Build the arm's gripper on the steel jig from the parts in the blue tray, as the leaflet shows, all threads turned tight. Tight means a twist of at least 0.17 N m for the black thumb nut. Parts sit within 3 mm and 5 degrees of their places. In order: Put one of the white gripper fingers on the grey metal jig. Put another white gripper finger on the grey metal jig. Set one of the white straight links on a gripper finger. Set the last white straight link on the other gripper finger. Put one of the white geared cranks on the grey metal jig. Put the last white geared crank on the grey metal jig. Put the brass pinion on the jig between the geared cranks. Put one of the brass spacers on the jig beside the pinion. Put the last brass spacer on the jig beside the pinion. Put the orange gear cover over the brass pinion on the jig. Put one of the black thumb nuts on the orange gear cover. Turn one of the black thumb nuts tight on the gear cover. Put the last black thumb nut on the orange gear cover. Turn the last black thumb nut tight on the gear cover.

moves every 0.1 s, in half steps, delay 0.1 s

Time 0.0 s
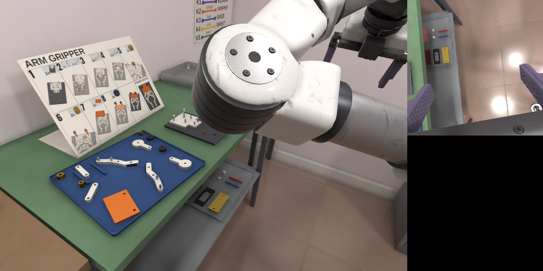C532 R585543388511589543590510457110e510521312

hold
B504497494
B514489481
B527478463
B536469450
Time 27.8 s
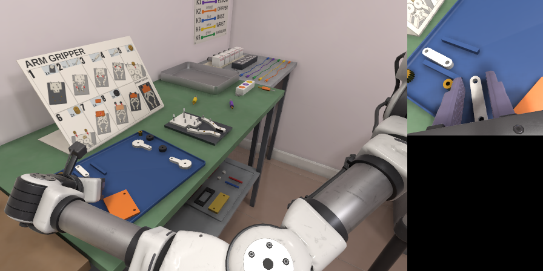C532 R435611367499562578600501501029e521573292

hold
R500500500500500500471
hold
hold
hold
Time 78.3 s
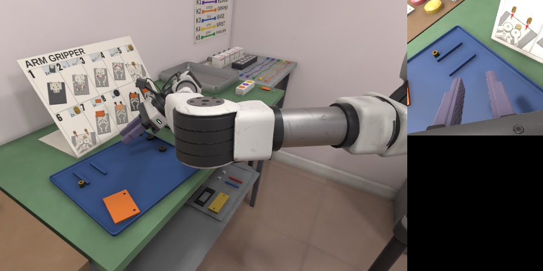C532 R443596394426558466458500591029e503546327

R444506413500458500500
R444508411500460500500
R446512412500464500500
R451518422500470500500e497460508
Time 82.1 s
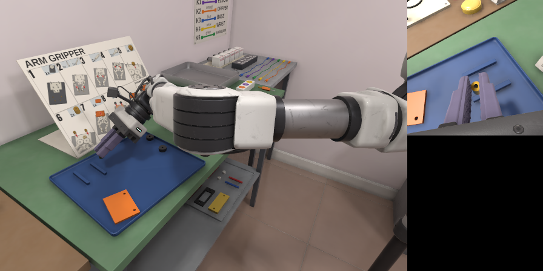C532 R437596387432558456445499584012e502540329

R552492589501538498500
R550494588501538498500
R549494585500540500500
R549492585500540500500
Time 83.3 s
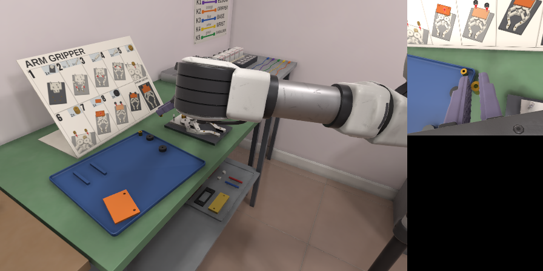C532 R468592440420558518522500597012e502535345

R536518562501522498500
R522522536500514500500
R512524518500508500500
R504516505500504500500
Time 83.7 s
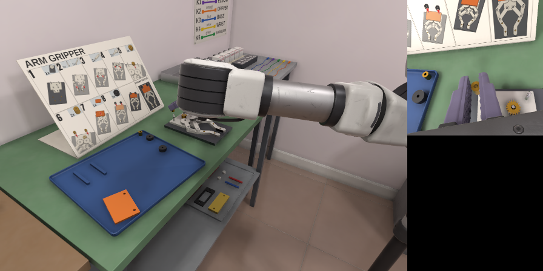C532 R475596451424558528535501594012e502538349

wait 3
R500500500
hold
hold
R500502500
R497504501
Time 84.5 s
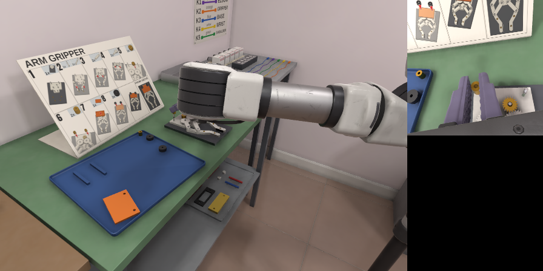C532 R475597452424558529536501593012e502539349

R497506501500502500500
R499508502
R500510500e501496503
R500510500e501498503
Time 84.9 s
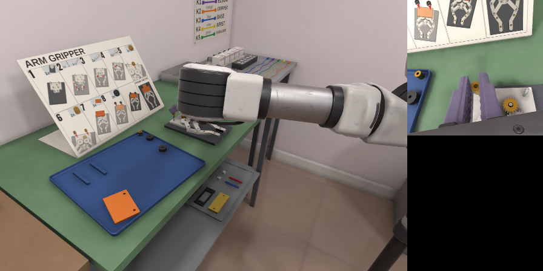C532 R474599452424558530537501593012e502539349

R500510500
R500512500
R500510500
R500510500
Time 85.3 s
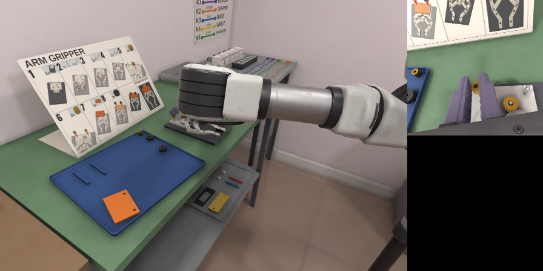C532 R474601452424558530537501593012e502540350

R500510500
R500512500
R500512500
R500510500
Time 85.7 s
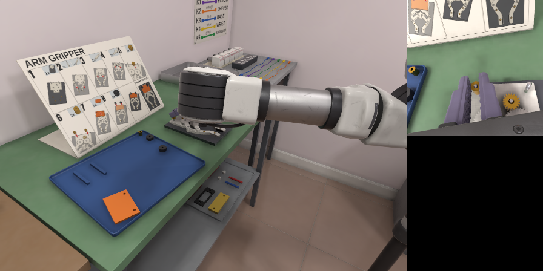C532 R474603452424558530537501593012e502541350

R500510500
R500510500
R500510500
hold
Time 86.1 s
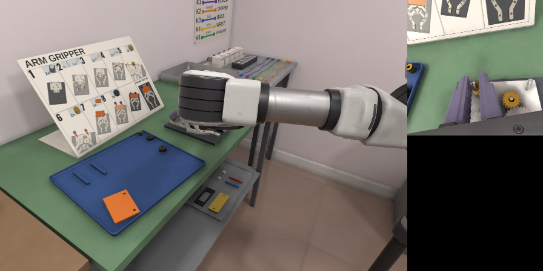C532 R474605452424558530537501593012e502543350

hold
R500504500500500500510
R500504500500500500509
hold
hold
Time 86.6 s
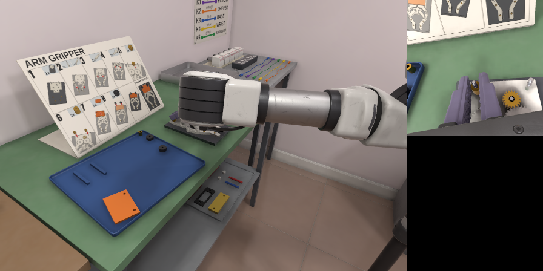C532 R475606452424558530537500593022e503543350

hold
hold
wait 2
R498482499
R497464498
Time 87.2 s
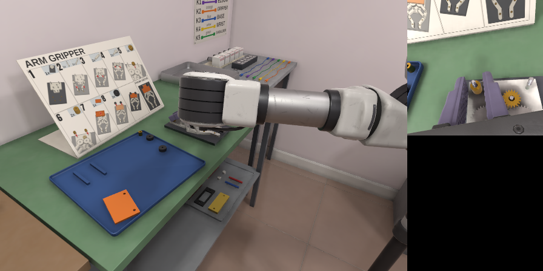C532 R475606452424558530537500593021e502543350

R484446487500502500500
R467442474500506500508
R440460456500510500500e498462430
R423484442500514500500e501472415
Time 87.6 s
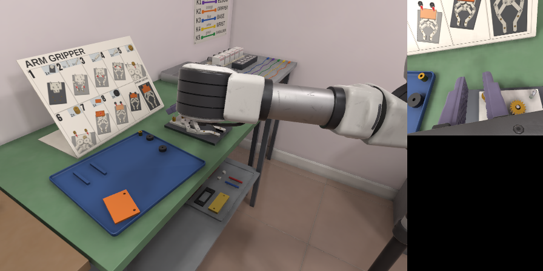C532 R470595448425558532540501592021e502536342

R415506437500514500500e503490411
R421516438502514501500e506504422
R435524450502512501500e506506439
R451530461500510500500e505512460
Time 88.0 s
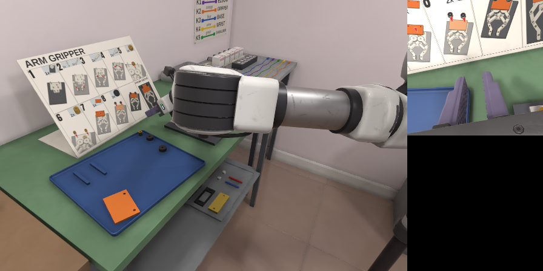C532 R454596436428557539548501588028e503535326

R468528476500506500500
R484526487501504498500
R495516497
hold
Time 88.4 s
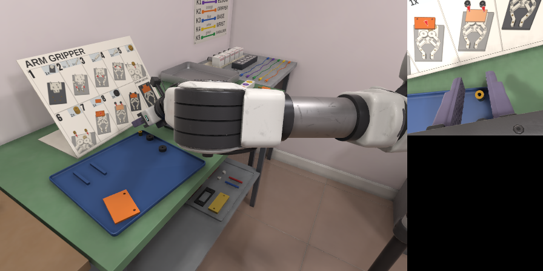C532 R448602432430557542552500585029e503538323

hold
R500500500
hold
R500504500
R500512500
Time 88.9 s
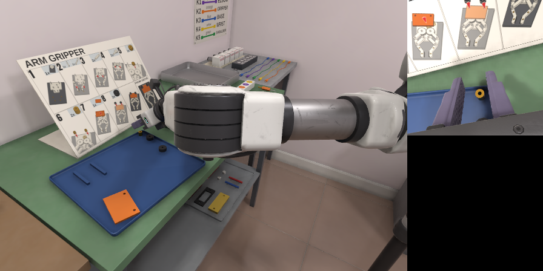C532 R448602432430557543552500585029e503538323

R500520500
R502524501
R502524501
R500522500
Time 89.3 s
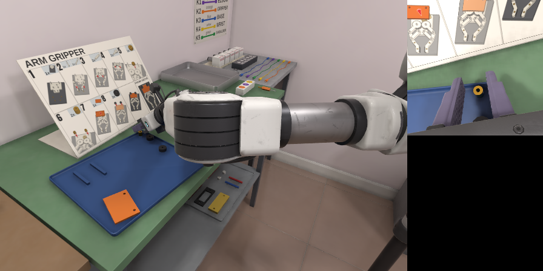C532 R448607432430557543552500585029e503542323

R498514499
R500508500
hold
hold
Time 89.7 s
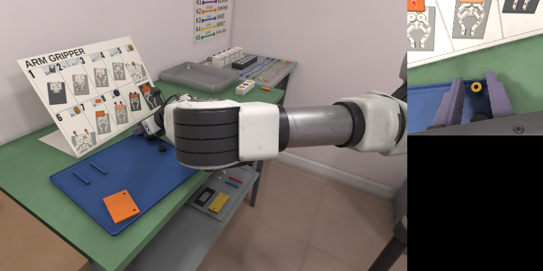C532 R448609432430557542552500585029e503544323

R500498500499500502471
hold
R500500500500500500500
hold
hold
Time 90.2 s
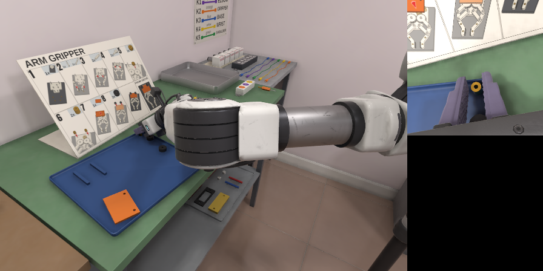C532 R448608432430557542552500585012e503544324

hold
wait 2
R500484500
R503464502e501464503
R517446518
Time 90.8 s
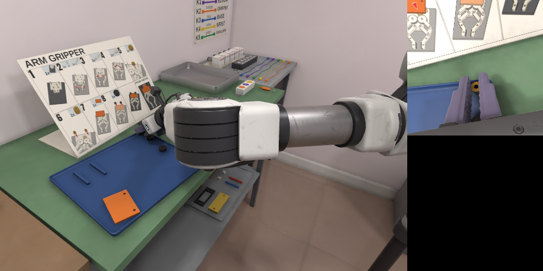C532 R448605432430557542552500586011e503541323

R540442538
R560450558
R574462570e494482556
R582474580e494488570
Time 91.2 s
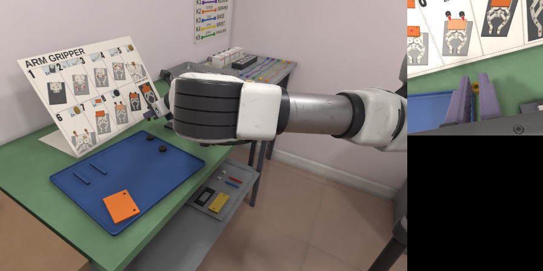C532 R459595442430557542552500585011e503535331

R583480581e497492577
R581490577e501500579
R576494574
R566502563500502500500
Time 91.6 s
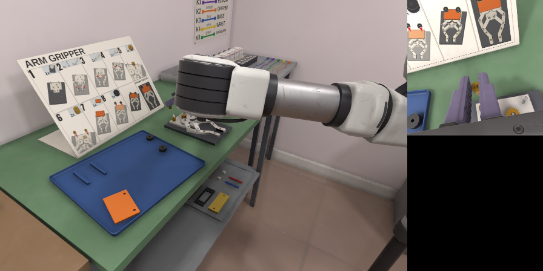C532 R475593458430557542552500586011e503535347

R554512550
R531520530
R516524515
R504518505
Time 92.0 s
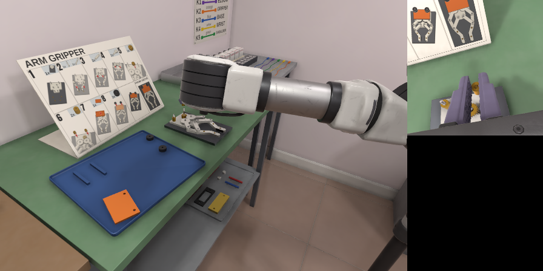C532 R483596465430557543553500585011e503538355

hold
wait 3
R500500500
R500502500500498500500
R500504500
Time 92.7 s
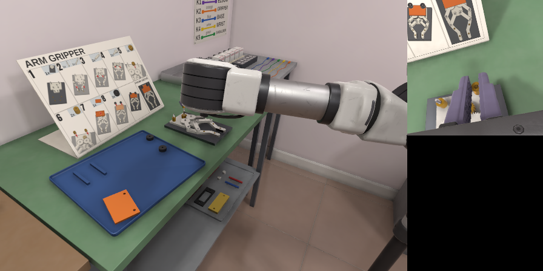C532 R483597465430557543552500585011e503539355

R500508500
R500510500
R500510500
R500510500
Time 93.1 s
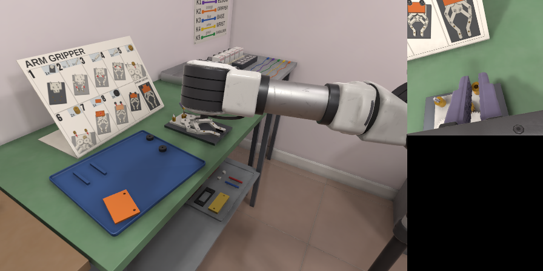C532 R483599465430557543552500586011e503540356

R500510500
R500512500e501498506
R500512500e501498506
R500510500e501502506
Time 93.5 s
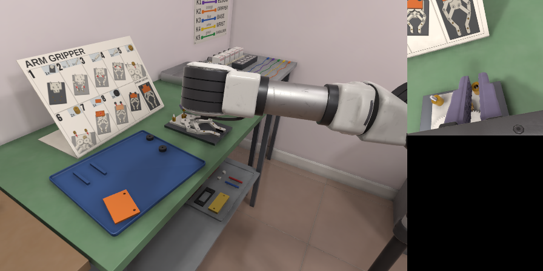C532 R483601465430557542552500586011e504540357

R502510501
R500512500
R500510500
R500510500
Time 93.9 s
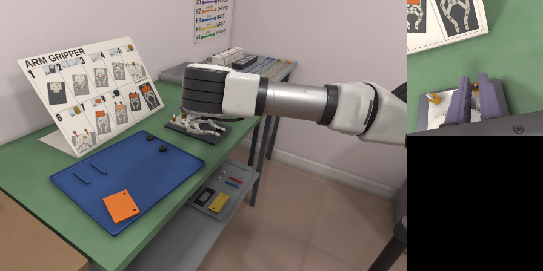C532 R483603465430557543552500585011e504542357

R500510500
R500510500
hold
hold
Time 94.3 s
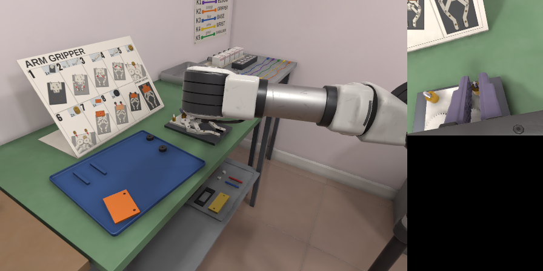C532 R483604465430557543552500585011e504543357

R500502500500500500510
hold
hold
hold
hold
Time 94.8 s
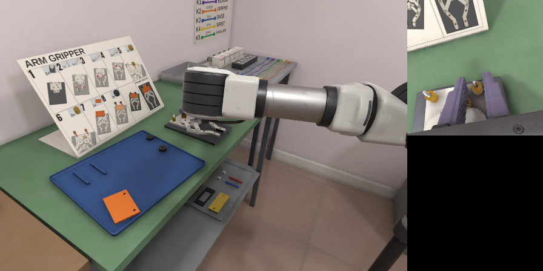C532 R483605465430557543552500585021e504543357

hold
R500482500
R499464497498500499500
R494450477496502495500
R487448453494504491540
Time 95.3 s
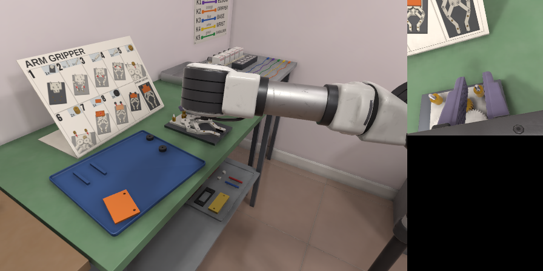C532 R483599464431559542552500585021e503539355

R479464422492506487540e493452412
R477480404489508483540e499452396
R472496393487510480540e504462388
R473502391485510478529e511462388
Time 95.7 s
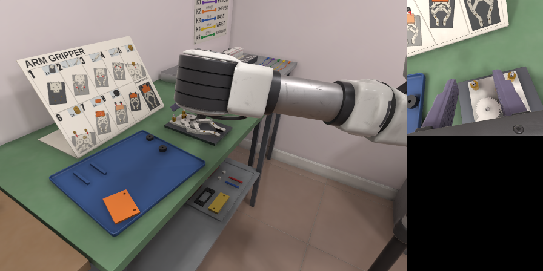C532 R478594446440568541557501582060e503530335

R473506389485512478500e519464395
R473508389484512477500
R473508389482512476500
R473508391482512476500
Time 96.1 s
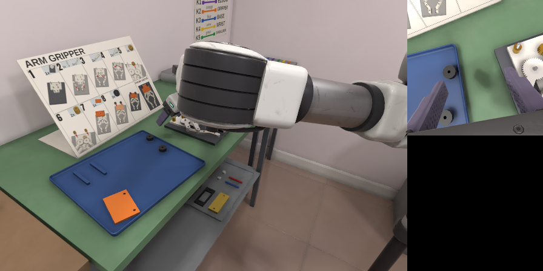C532 R473595423454581537563500577074e507523315

R471508390479512477500
R473508389479512477500
R473508389479512477500
R473508389478512479500
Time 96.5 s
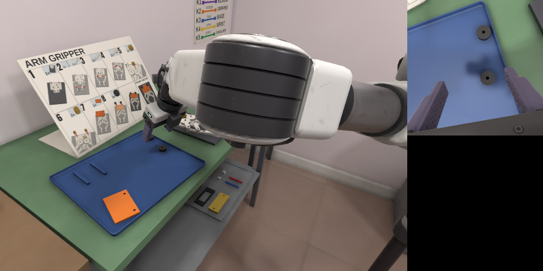C532 R467597401471591528570500572074e513520302

R471508388478512479500
R472508386477512480500
R472510386479512481500
R473510389479512484500
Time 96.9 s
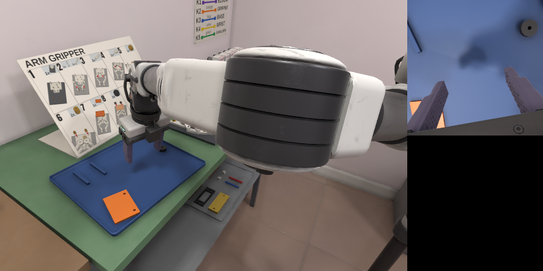C532 R461599378485598516575501566074e517521295

R473514391481510485500
R475516400481510485500
R479522415484508487500
R483526434488506492500
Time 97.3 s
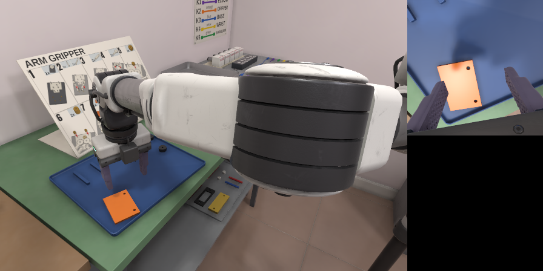C532 R456602358496600504580500560074e518522291

R490526457492504495500
R494524477
R497514493497502498500
R499506497
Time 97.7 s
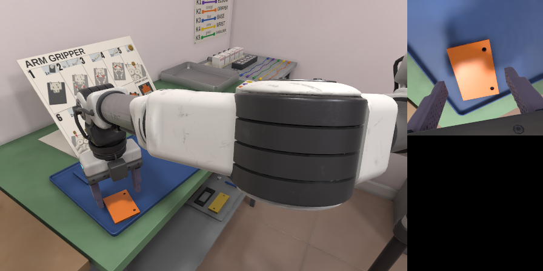C532 R455606352499600500581500559074e518525291

hold
hold
R500508500
R500516500
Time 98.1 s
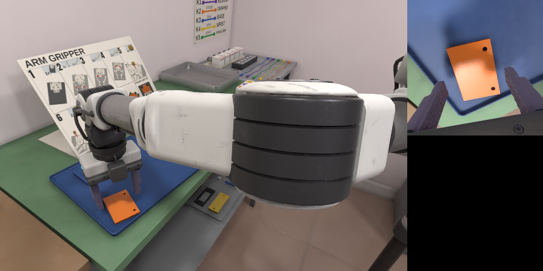C532 R455607352499600500581501559074e518525291

R502524501
R502526501
R499524502
R499518502
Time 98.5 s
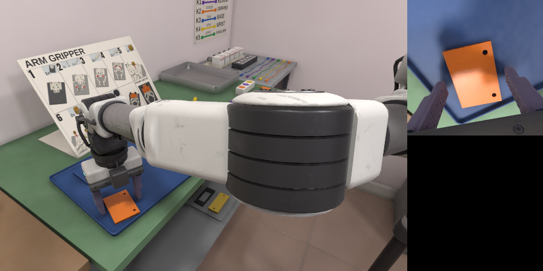C532 R455612352499600500581501559074e517527291

R500510500
hold
hold
R500500500500502500460
R500500500500502500460
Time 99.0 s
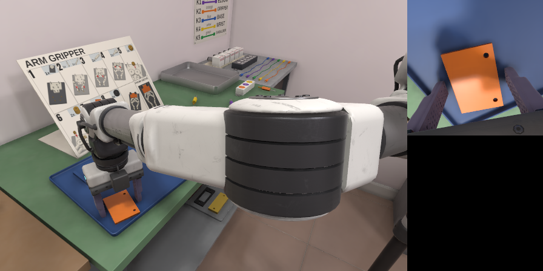C532 R455613352499600500581501558074e517528291

R500500500500500500460
R500500500500500500460
R500500500500500500490
R500500500500500500490
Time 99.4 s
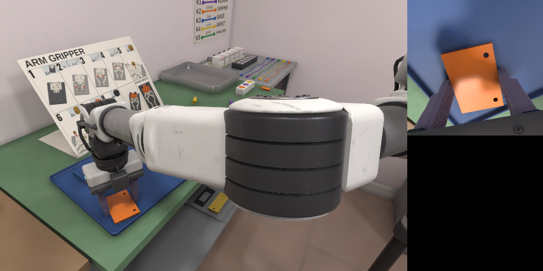C532 R455613352499600500582501558057e517528291

R500500500500500500490
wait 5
R500482500
R501464503500498500500
R506448523500486500500
R515448550500474500500
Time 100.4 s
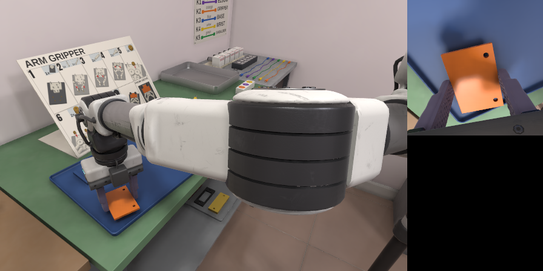C532 R455607353499600500579501561057e517525292

R519460573500464500500
R523474582498460499500
R524484583498458499500
R524490580500460500500
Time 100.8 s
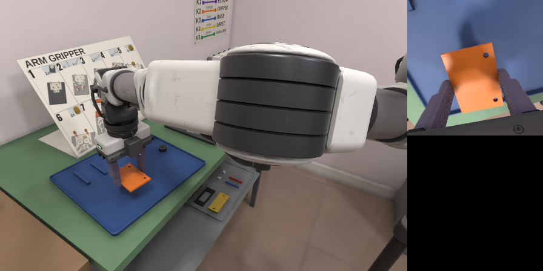C532 R460601369499600499561501580057e514520300

R522494576500460500500
R521494574500458500500
R519494573500458500500
R520494571500458500500
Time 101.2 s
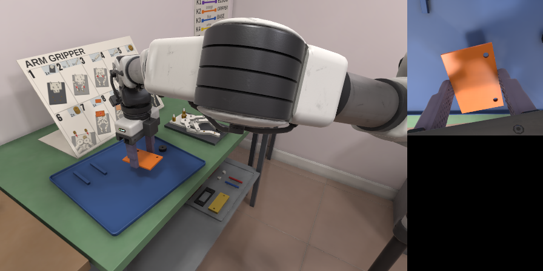C532 R464599384500600499535501594057e510517310

R519494570500460500500
R520494568500460500500
R520494568500458500500
R520494568502458501500
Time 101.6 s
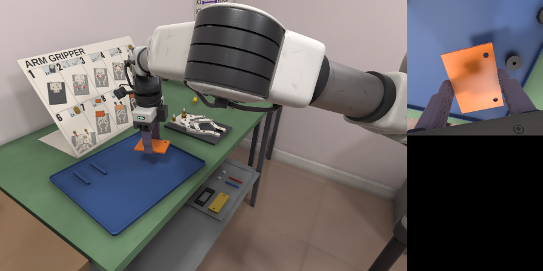C532 R468598398500600500507500600057e508516321

R519496570502458501500
R518496567500460500500
R520496568500460500500
R520494568500458500500
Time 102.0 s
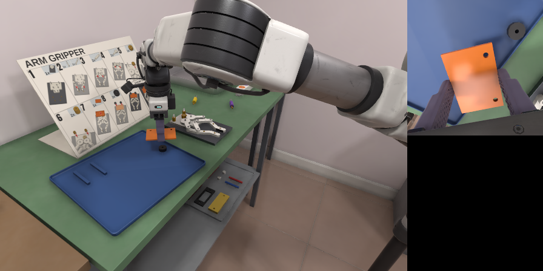C532 R472597412500600500479500598057e507515332

R519494570500458500500
R519494570500458500500
R519496573500460500500
R521496574502460501500
